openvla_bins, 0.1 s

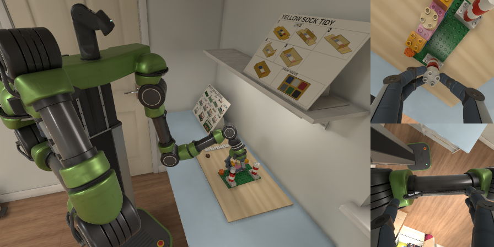R -311 49 480, -2 84 54, 76 36 -54, 126, tips 0 -75 146, 12 74 147, -12 74 147. L 266 250 1100, -6 83 56, 78 39 -50, 22, tips 0 20 144, 12 -19 146, -12 -19 146. Base. Camera 1699, 2 -84 -54

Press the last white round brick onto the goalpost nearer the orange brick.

128 128 128 128 128 128 255 128 128 128 128 128 128 128 128 128 128 130 129 128 129 129 14 128 128 128 128 128 128 128 128 128 128 128 128
